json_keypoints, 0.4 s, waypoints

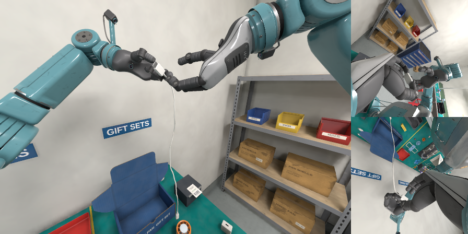R 432 31 677, 57 82 5, -48 38 -79, 31, tips 15 24 124, 21 69 125, 4 70 125. L 439 70 683, -65 -75 -8, -67 53 52, 20, tips 16 -22 107, 17 -68 108, 6 -45 65. Base. Head 6 17. Camera 146 9 653, 95 10 -29, 10 -99 0
{"right": {"points": [363.6, -67.4, 670.6, 444.5, 21.1, 696.6, 420.2, 40.6, 656.5], "thumb": [15.0, 23.7, 124.2], "index": [20.8, 69.2, 125.0], "middle": [4.4, 69.8, 125.2]}, "left": {"points": [517.0, 160.8, 692.5, 425.2, 81.0, 693.5, 452.1, 59.9, 672.7], "thumb": [16.4, -21.6, 107.3], "index": [17.5, -68.4, 107.7], "middle": [6.1, -44.8, 65.1]}, "base": [0.0, 0.0, 0.000], "head": [0.100, 0.299]}

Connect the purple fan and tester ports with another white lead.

{"right": {"points": [364.6, -35.9, 654.9, 444.2, 48.6, 694.6, 424.9, 71.0, 653.2], "thumb": [15.1, 23.5, 124.3], "index": [20.7, 69.3, 125.0], "middle": [4.4, 69.9, 125.1]}, "left": {"points": [516.9, 160.7, 692.6, 426.2, 80.0, 692.8, 450.9, 60.6, 673.8], "thumb": [15.9, -22.9, 106.2], "index": [18.1, -64.6, 106.5], "middle": [6.2, -44.8, 65.2]}, "base": [-0.2, 0.2, 0.000], "head": [0.102, 0.301]}
